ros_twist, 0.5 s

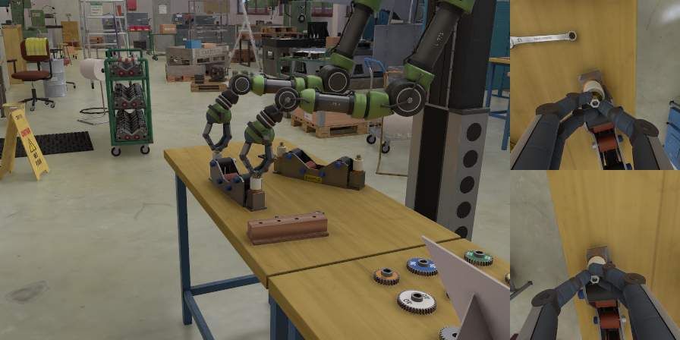R 643 -302 126, 9 -1 -100, -100 1 -9, 2, tips 0 -14 146, 12 0 144, -12 10 147. L 613 6 125, 9 -4 -99, 97 -23 10, 2, tips 0 12 145, 12 -11 147, -12 -2 144. Base. Camera 1147 1385 595, -34 -89 -30, -93 36 0

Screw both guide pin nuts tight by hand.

right_twist: {linear: {x: 0.000, y: 0.000, z: 0.000}, angular: {x: 0.00, y: 0.00, z: 0.00}}
right_gripper: {position: 0.019}
right_thumb: {thumb_x: 0.000, thumb_y: -0.012, thumb_z: 0.000}
right_index: {index_x: 0.000, index_y: 0.031, index_z: 0.004}
right_middle: {middle_x: 0.000, middle_y: 0.017, middle_z: 0.000}
left_twist: {linear: {x: 0.000, y: 0.000, z: 0.000}, angular: {x: 0.00, y: 0.00, z: 0.00}}
left_gripper: {position: 0.017}
left_thumb: {thumb_x: 0.000, thumb_y: 0.011, thumb_z: 0.000}
left_index: {index_x: 0.000, index_y: -0.014, index_z: 0.001}
left_middle: {middle_x: 0.000, middle_y: -0.026, middle_z: 0.004}
cmd_vel: {linear: {x: 0.000, y: 0.000}, angular: {z: 0.000}}
